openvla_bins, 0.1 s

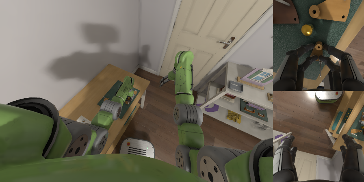R 265 -46 729, 0 53 85, -99 -14 9, 126, tips 18 -74 147, 18 74 147, -18 74 147, -18 -74 147. L -79 82 943, -7 63 77, 97 23 -10, 23, tips 18 20 147, 18 -19 147, -18 -9 147, -18 9 146. Base. Camera 870, 0 -53 -85

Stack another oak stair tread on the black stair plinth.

128 128 128 128 128 128 255 128 128 128 128 128 128 128 128 128 128 128 128 128 128 128 128 128 128 44 128 128 128 128 129 128 128 126 128 128 129 128 128 128 128
